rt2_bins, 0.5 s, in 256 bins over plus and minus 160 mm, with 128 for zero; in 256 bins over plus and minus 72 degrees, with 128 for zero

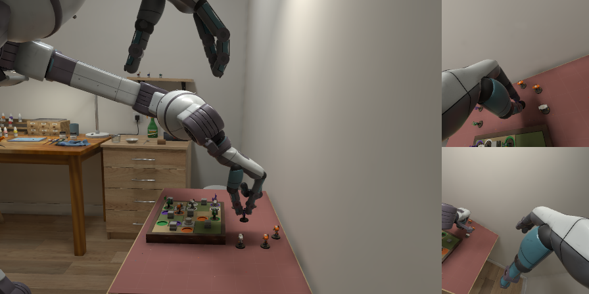R 653 -234 1214, 0 0 -100, 100 0 0, 119, tips 21 -14 152, 30 130 154, 6 130 155. L 809 16 864, 1 0 -100, -97 -22 -1, 0, tips 21 -40 154, 25 -65 155, 9 -55 88. Base. Camera 726 -764 1181, 1 98 -19, 100 -1 3

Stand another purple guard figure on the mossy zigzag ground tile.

0 128 128 128 128 128 128 0 128 128 128 128 128 128 128 128 128 128 127 136 128 128 128 255 128 128 128 128 127 129 128 128 128 128 128 128
